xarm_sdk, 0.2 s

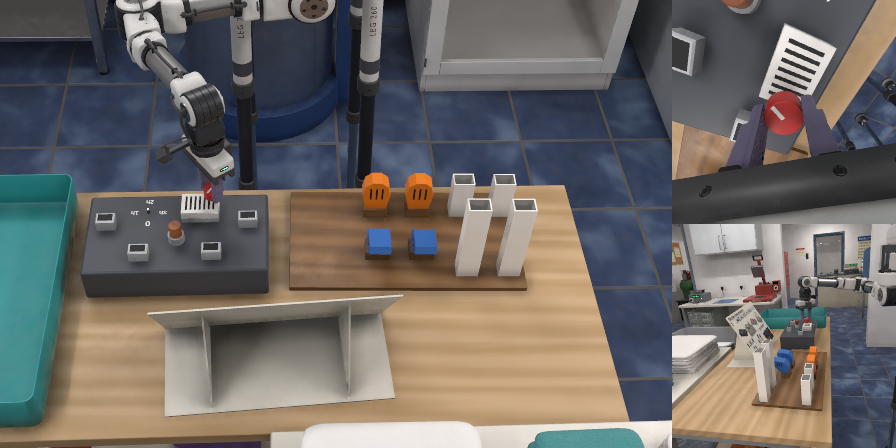R 653 -208 153, 0 0 -100, -82 -57 0, 32. Base. Camera 1937 -79 1541, -65 6 -76, 6 100 3
arm.set_servo_cartesian([652.9, -208.3, 153.0, -179.9, 0.3, -55.3])
arm.set_gripper_position(250)
base.move(0.0, 0.0, 0.0)

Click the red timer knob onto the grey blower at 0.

arm.set_servo_cartesian([650.9, -266.1, 153.0, -180.3, -0.3, -41.8])
arm.set_gripper_position(173)
base.move(-0.1, 0.0, 0.0)
